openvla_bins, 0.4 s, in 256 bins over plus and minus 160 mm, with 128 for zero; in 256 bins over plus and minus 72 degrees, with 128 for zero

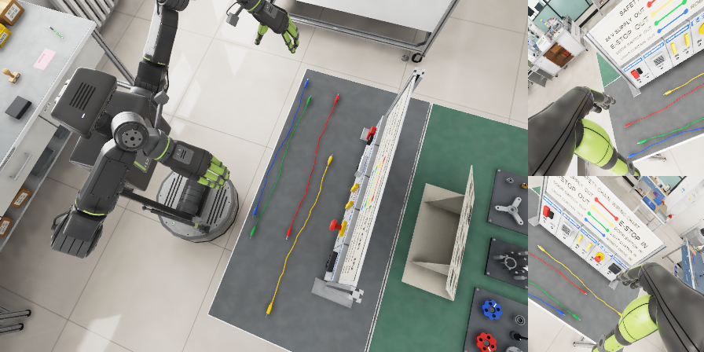R -155 -20 801, 7 30 95, 96 25 -15, 96, tips 15 -12 123, 21 106 124, 4 106 125, -13 107 122, -28 104 102. L 36 -412 969, 7 30 95, -96 -24 15, 96, tips 15 12 123, 21 -106 124, 4 -106 125, -13 -107 122, -28 -104 102. Base. Camera 1290, -7 -30 -95

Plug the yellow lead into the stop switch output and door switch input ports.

131 126 129 128 128 128 255 128 128 128 128 128 128 128 128 128 128 128 128 128 128 128 130 127 130 128 128 128 255 128 128 128 128 128 128 128 128 128 128 128 128 128 128 128 176 203 124
